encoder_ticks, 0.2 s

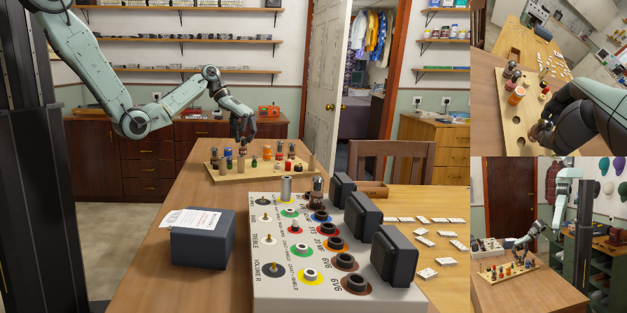R joints -64 23 98 -39 -102 57, 437 461 115, 5 0 -100, 99 -12 5, 20, tips 19 37 148, 31 77 150, 8 75 149, -13 50 69. Torso joints 720. Base. Camera 863 -609 388, -38 88 -29, 92 40 1
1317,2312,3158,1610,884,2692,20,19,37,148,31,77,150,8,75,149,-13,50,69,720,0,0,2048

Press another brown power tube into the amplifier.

1360,2314,3219,1610,849,2635,5,20,49,145,30,69,148,8,71,147,-13,52,68,720,0,0,2048
